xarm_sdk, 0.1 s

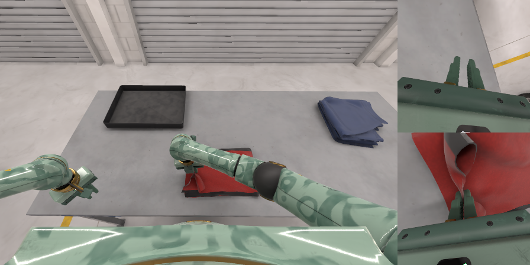R 372 20 829, 0 -18 -98, 1 -98 18, 4. L 258 401 891, 0 0 -100, -79 62 0, 16. Base. Head 0 54. Camera 103 0 1493, 58 0 -81, 0 -100 0
right.set_servo_cartesian([371.6, 19.9, 829.2, 169.5, 0.2, 0.4])
right.set_gripper_position(33)
left.set_servo_cartesian([258.1, 400.6, 891.1, 180.0, -0.4, -128.2])
left.set_gripper_position(123)
base.move(0.0, 0.0, 0.0)
head.move(-0.1, 54.3)

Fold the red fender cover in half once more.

right.set_servo_cartesian([371.2, 20.1, 828.8, 169.8, 0.2, 0.4])
right.set_gripper_position(14)
left.set_servo_cartesian([258.0, 400.7, 891.0, 180.0, -0.3, -128.2])
head.move(0.1, 54.3)
